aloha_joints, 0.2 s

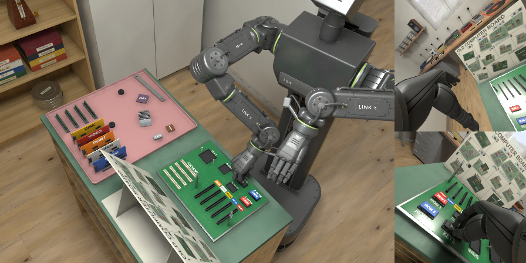R joints 101 9 -127 116 51 -77 134, 440 -17 38, 0 0 -100, 97 -25 0, 1, tips 12 32 104, 20 46 105, 5 46 105, -8 34 55, -18 33 50. L joints 136 37 -117 111 90 -67 73, 515 113 330, 0 0 -100, -100 0 0, 81, tips 13 10 103, 18 -89 104, 3 -90 105, -11 -90 102, -24 -88 86. Torso joints 753. Base. Camera 1149 266 1202, -52 -36 -78, -61 79 4
[2.381, 0.638, -2.047, 1.936, 1.562, -1.171, 1.268, 1.00, 0.013, 0.010, 0.103, 0.018, -0.089, 0.104, 0.003, -0.090, 0.105, -0.011, -0.090, 0.102, -0.024, -0.088, 0.086, 1.755, 0.164, -2.223, 2.028, 0.893, -1.336, 2.343, 0.01, 0.012, 0.032, 0.104, 0.020, 0.046, 0.105, 0.005, 0.046, 0.105, -0.008, 0.034, 0.055, -0.018, 0.033, 0.050, 0.753, 0.000, 0.000, 0.000]

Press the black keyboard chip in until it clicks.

[2.380, 0.638, -2.047, 1.933, 1.563, -1.171, 1.266, 1.00, 0.013, 0.010, 0.103, 0.018, -0.089, 0.104, 0.003, -0.090, 0.105, -0.011, -0.090, 0.102, -0.024, -0.088, 0.086, 1.741, 0.155, -2.232, 2.014, 0.882, -1.331, 2.349, 0.02, 0.012, 0.032, 0.104, 0.020, 0.046, 0.105, 0.005, 0.046, 0.105, -0.009, 0.034, 0.056, -0.018, 0.033, 0.051, 0.753, 0.000, 0.000, 0.000]
